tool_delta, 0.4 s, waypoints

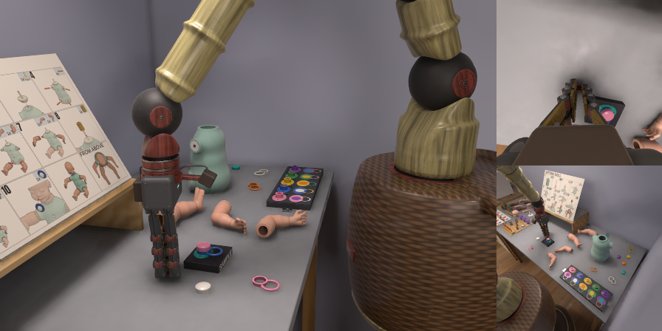R -149 414 751, 1 100 0, 2 0 100, 10. Base. Camera 437, 0 29 96, 100 1 0

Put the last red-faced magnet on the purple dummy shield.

R494512430500500500498 B500500500
